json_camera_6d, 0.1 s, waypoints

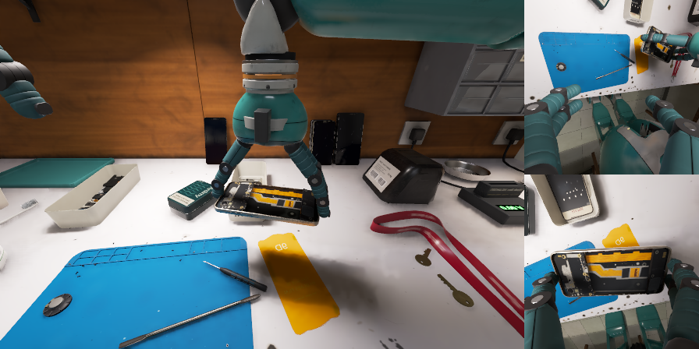R 9 34 289, 0 88 48, 98 10 -19, 126, tips 0 -81 142, 12 80 143, -12 80 144. L -224 -34 150, 43 79 45, 90 -39 -18, 88, tips 0 56 146, 12 -49 147, -12 -48 147. Base. Head -1 29. Camera 1047, 0 -88 -48
{"right": {"position": [0.009, 0.034, 0.289], "rotation": [0.217, -0.471, 0.855, 0.976, 0.102, -0.191], "gripper": 0.126, "thumb": [0.000, -0.081, 0.142], "index": [0.012, 0.080, 0.143], "middle": [-0.012, 0.080, 0.144]}, "left": {"position": [-0.224, -0.034, 0.150], "rotation": [-0.029, -0.482, 0.876, 0.904, -0.387, -0.183], "gripper": 0.088, "thumb": [0.000, 0.056, 0.146], "index": [0.012, -0.049, 0.147], "middle": [-0.012, -0.048, 0.147]}, "base": [0.000, 0.000, 0.000], "head": [-0.010, 0.498]}

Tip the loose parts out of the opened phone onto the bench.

{"right": {"position": [0.023, 0.037, 0.285], "rotation": [0.382, -0.440, 0.813, 0.924, 0.179, -0.338], "gripper": 0.126, "thumb": [0.000, -0.068, 0.148], "index": [0.012, 0.071, 0.147], "middle": [-0.012, 0.069, 0.148]}, "left": {"position": [-0.182, -0.026, 0.168], "rotation": [-0.039, -0.485, 0.874, 0.778, -0.564, -0.278], "gripper": 0.065, "thumb": [0.000, 0.046, 0.146], "index": [0.012, -0.034, 0.147], "middle": [-0.012, -0.033, 0.147]}, "base": [0.000, 0.000, 0.000], "head": [-0.010, 0.487]}
